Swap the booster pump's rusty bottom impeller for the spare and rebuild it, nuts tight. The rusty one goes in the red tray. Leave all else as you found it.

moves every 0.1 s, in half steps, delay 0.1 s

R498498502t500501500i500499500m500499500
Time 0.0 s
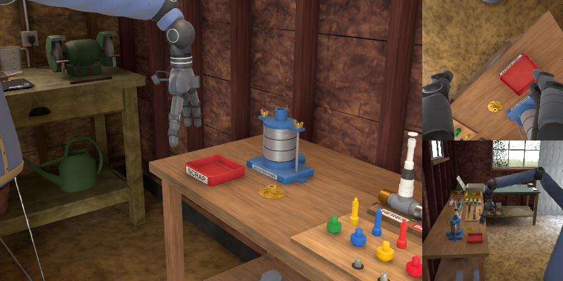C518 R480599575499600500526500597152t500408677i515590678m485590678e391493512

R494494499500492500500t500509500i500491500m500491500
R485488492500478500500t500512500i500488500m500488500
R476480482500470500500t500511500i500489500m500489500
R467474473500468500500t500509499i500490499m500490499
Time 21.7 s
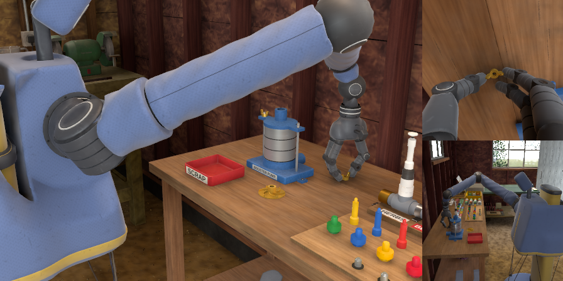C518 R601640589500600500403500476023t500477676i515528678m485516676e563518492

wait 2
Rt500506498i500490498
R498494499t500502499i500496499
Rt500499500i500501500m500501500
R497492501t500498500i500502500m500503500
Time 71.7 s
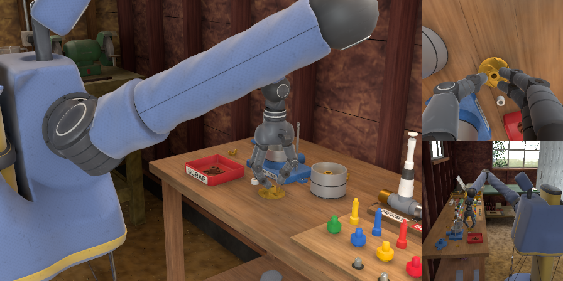C518 R543635567500600500403500476020t500478677i515521678m485521678e556512465

R497508501
R496506500
hold
hold
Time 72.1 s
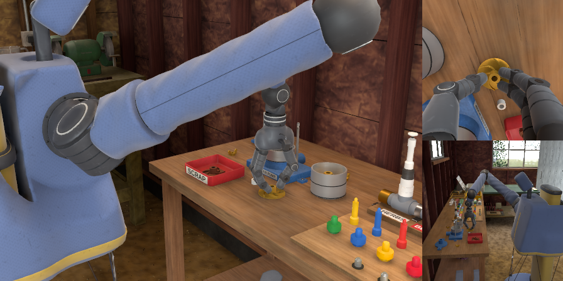C518 R543638567500600500403500476020t500478677i515521678m485521678e557514466

hold
R499500502t500505500i500495500m500494500
Re501500498
Rt500505500i500495500
R498500499t500499500i500494500m500501500
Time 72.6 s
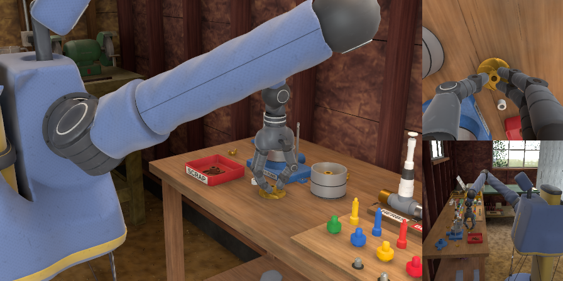C518 R543638567500600500403500476013t500481677i515518678m485517679e557513467

Rt500511496i500491497m500491497
Rt500522489i500483492m500483492
Rt500532483i500478489m500476489
Rt500530484
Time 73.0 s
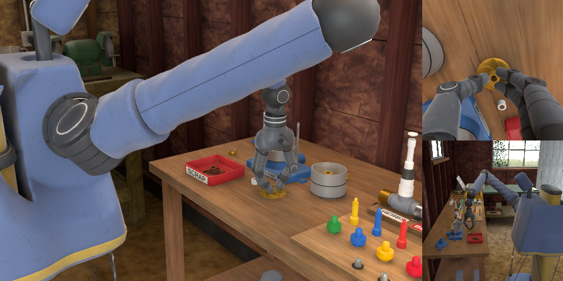C518 R544638567500600500403500476009t500483676i515515678m485514677e557513467

R497496501i500478490
R497488501
R497476501
R497452501
R497430503e479470482
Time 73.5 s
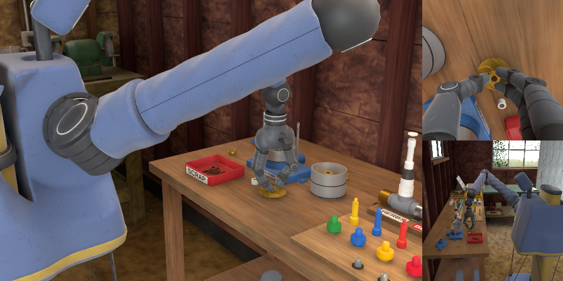C518 R544635567500600500403500476008t500484676i515515677m485514677e556511465

R499412508e473460486
R501404513e473458493
R503404523e474458504
R506406531e475456513
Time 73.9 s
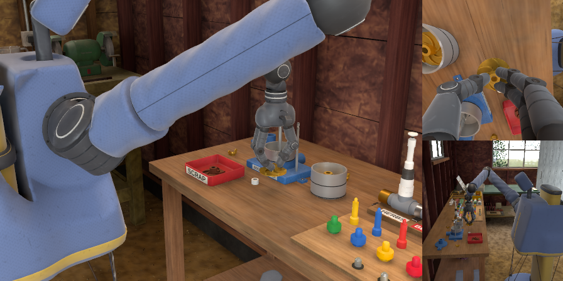C518 R544616569500600500403500476008t500484676i515515677m485514677e549501464

R508410543e477458527
R510416552e481460540
R514428565e472446555
R516438574e464436567
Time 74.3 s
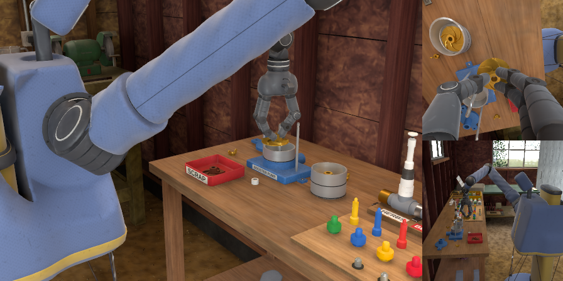C518 R547598579500600500403500476008t500484676i515515677m485514677e543490473

R516454583e477454579
R520472589e492480584
R521496587e505498585
R520512580e512508579
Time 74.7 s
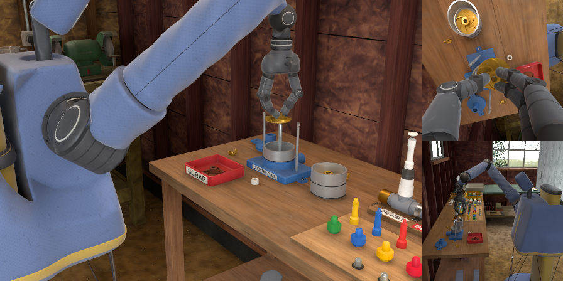C518 R551590597499600499403499476008t500484676i515515677m485514677e540483492

R512524558e516516555
R504528532
R500516511
hold
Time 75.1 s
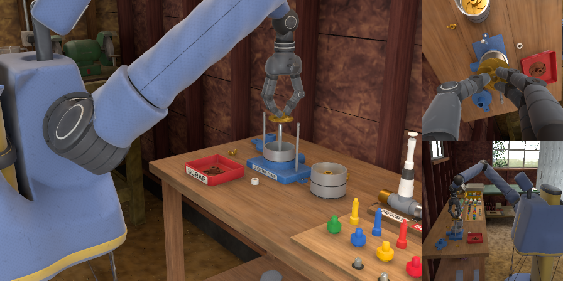C518 R554595608499600499403499476008t500484676i515515677m485514677e542485500

hold
R497498501
R497498501
hold
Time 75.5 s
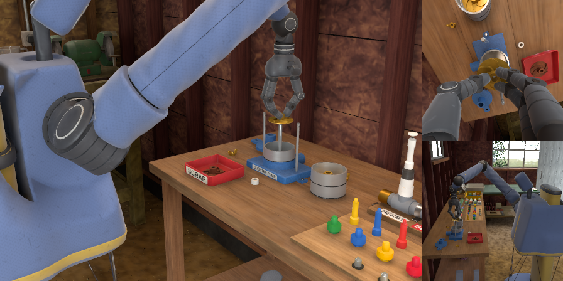C518 R554596608500600500403500476008t500484676i515515677m485514677e542486500

R497500501
R496504500
R496512500
R496516500
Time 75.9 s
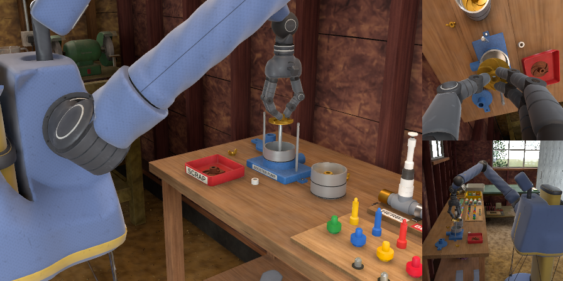C518 R554597608500600500403500476008t500484676i515515677m485514677e543486501

R497520501
R497524501
R497534501
R497548501e518524508
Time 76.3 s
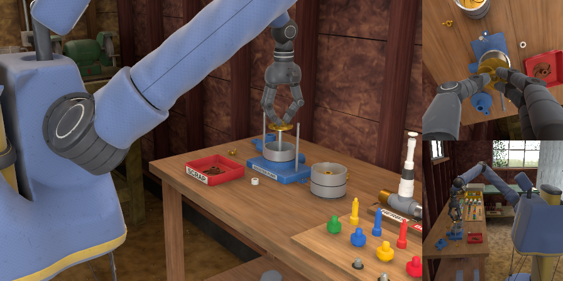C518 R554603608500600500403500476008t500484676i515515677m485514677e546490502

R497556501e522528509
R497558501e524532510
R497556501e522532509
R497554501
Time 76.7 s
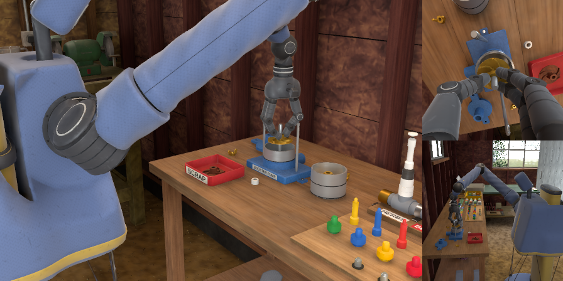C518 R554614608500600500403500476008t500484676i515515677m485514677e549494503

R497544501
R497530501
R497514501
hold
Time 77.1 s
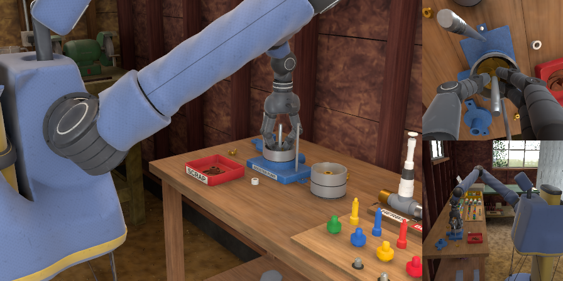C518 R554625608500600500403500476008t500484676i515515677m485514677e553500505

hold
Rt500522489i500482492m500484493
Rt500508497i500494498m500494498
R497496501t500499500i500501500m500501500
Rt500498500i500502500m500502500
R497494501t500497500i500503500m500503500
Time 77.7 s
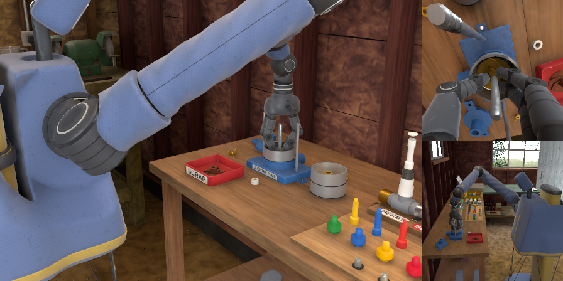C518 R554625608500600500403500476011t500482676i515516678m485515678e553500505

R497490501
R497472501
R497448501t500501500e484476491
R497420501t500500499i500501500m500502500e475462487
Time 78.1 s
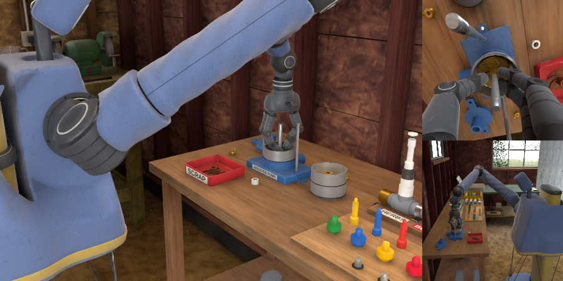C518 R554619608500600500403500476015t500480676i515519678m485517678e551497504

R497402501t500499500e470456485
R498400499m500502500e469458487
R494410498i500501500e470462489
R487434490t500499501
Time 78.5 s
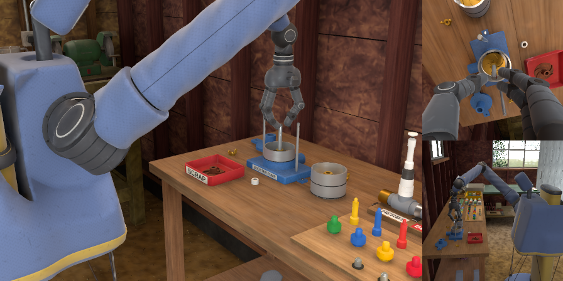C518 R554601608500600500403500476017t500479676i515520678m485519678e545489501

R477464477
R462500457
R447526442
R442548438e515522450
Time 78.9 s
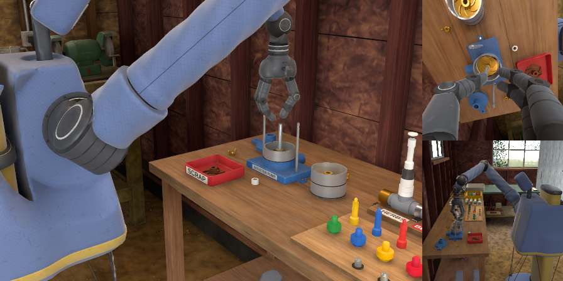C518 R548597601500600500403500476019t500479677i515520678m485520678e542486495

R445562441e518526458
R450576450e527536468
R457584458e531544479
R469588467e533546490
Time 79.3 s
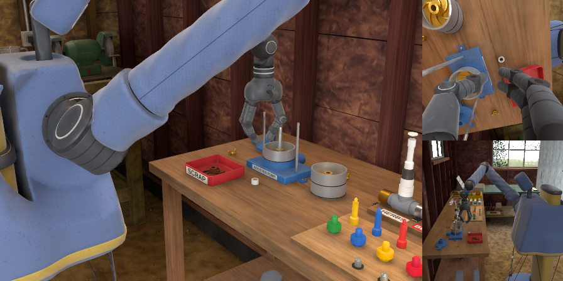C518 R536614588501600500403501476019t500479677i515520678m485520678e548493485

R475588476e534548502
R484570487e528540506
R492552494e521532507
R496524498
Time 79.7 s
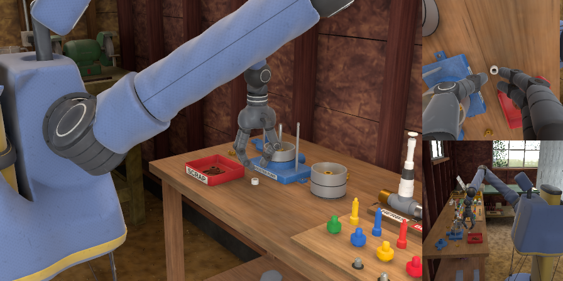C518 R533630584500600500403500476019t500479677i515520678m485520678e553501487

hold
hold
R497498501
hold
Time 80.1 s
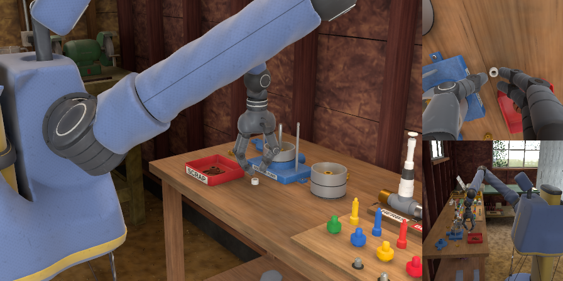C518 R533631584500600500403500476019t500479677i515520678m485520678e553501487

hold
R497514501
R497528501
R499532502
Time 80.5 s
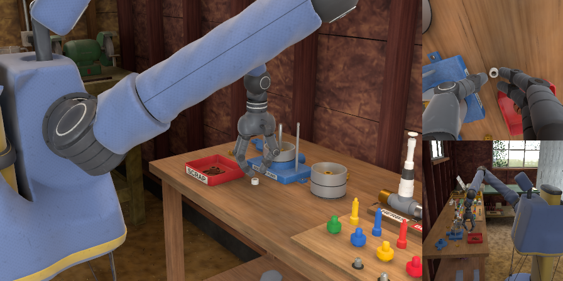C518 R533635585500600500403500476019t500479677i515520678m485520678e555504488

R499526502
R497520501
R496512500
R498504499
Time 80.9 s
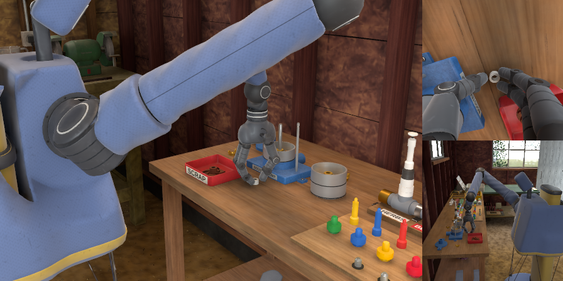C518 R533640585500600500403500476019t500479677i515520678m485520678e557506490

R498500499
hold
Rt500499500
Rt500504500i500496500m500497500
Rt500505500i500495500m500496500
hold
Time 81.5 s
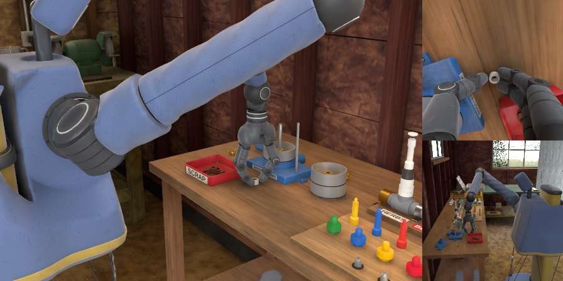C518 R533640585500600500403500476018t500479677i515520678m485519678e557507490

Rt500505500i500495500m500496500
Rt500501500i500495500m500496500
Ri500499500m500501500
Rt500505498i500498499m500498499
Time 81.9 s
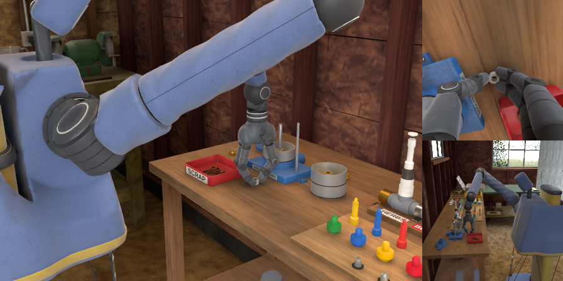C518 R533640585500600500403500476010t500482677i515515679m485515678e557507490

Rt500509497i500496498m500496498
Rt500511496i500493497m500493498
hold
Ri500492497m500492497
